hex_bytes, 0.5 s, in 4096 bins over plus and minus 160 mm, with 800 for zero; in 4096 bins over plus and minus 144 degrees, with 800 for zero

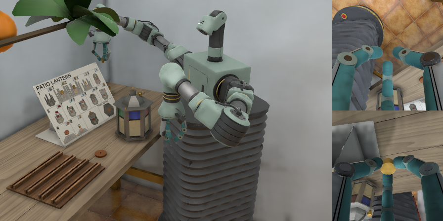R -334 581 1882, 0 100 0, 92 0 39, 18, tips 0 -17 146, 16 9 146, -14 8 145. L 25 645 1135, 0 100 0, -63 0 -77, 19, tips 0 18 146, 15 -9 146, -14 -9 147. Base. Camera 854, 1 43 90, 100 -1 0

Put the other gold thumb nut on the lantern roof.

2806EB6EA7FF8064FFF8D8008008008008008008008008008057FF800800800800DD4800800800800800800800800800800800800
